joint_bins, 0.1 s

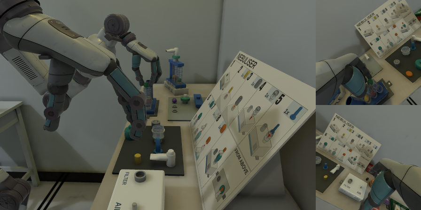R joints 62 56 -31 128 -134 91 -132, 640 -267 1028, 0 0 -100, 100 0 0, 119, tips 21 -14 152, 30 130 154, 6 130 155. L joints 40 16 5 123 22 -102 0, 650 289 937, 0 0 -100, -99 12 0, 15, tips 20 -40 153, 30 -76 155, 6 -74 153. Torso joints 472. Base. Camera 774 -576 1187, -8 92 -38, 100 8 -2

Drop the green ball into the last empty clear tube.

128 128 128 128 128 128 128 255 128 128 128 128 128 128 128 128 128 128 128 128 128 128 128 128 30 127 131 129 128 126 129 128 128 128 128 128 128 128
